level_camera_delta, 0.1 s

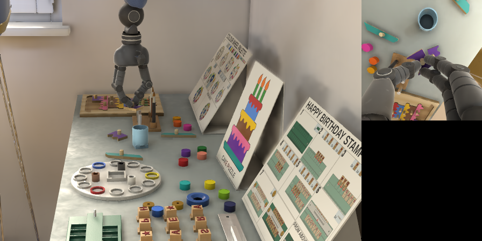R -143 525 1819, 0 100 -1, -91 0 -41, 1, tips 0 -13 176, 15 13 178, -15 7 177. Camera 648, 1 31 95, 100 -2 0

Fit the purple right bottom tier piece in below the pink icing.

R467504558500521500499t500504498i500496499m500500500
